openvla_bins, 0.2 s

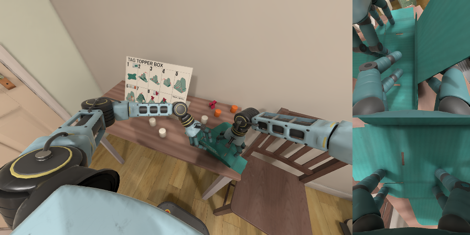R 267 149 611, 0 67 75, -74 -51 45, 85, tips 19 -52 131, 19 49 131, -19 48 131, -19 -52 131. L 142 128 586, 60 75 28, -66 66 -36, 32, tips 19 24 131, 19 -24 131, -19 -24 131, -19 24 131. Base. Head 27 48. Camera 569, 0 -67 -74

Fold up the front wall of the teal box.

128 128 128 128 128 128 185 128 129 128 128 127 128 128 127 128 128 129 127 127 129 127 131 130 126 72 128 128 128 128 128 128 128 128 128 128 128 128 128 128 128 128 128
